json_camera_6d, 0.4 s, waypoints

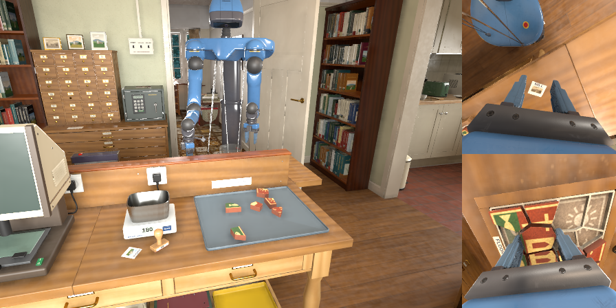R -248 41 1672, 0 94 34, 29 32 -90, 65. L 134 -86 1867, -1 94 33, 89 16 -43, 50. Base. Camera 642, 0 -94 -34
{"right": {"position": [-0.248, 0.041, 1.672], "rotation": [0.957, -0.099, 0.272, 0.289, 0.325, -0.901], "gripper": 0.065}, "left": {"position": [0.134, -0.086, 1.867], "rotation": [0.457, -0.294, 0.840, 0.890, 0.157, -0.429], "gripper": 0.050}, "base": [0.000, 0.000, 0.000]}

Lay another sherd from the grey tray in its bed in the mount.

{"right": {"position": [-0.247, 0.042, 1.673], "rotation": [0.957, -0.098, 0.272, 0.289, 0.324, -0.901], "gripper": 0.080}, "left": {"position": [0.134, -0.086, 1.867], "rotation": [0.457, -0.294, 0.840, 0.890, 0.157, -0.429], "gripper": 0.050}, "base": [0.000, 0.000, 0.000]}
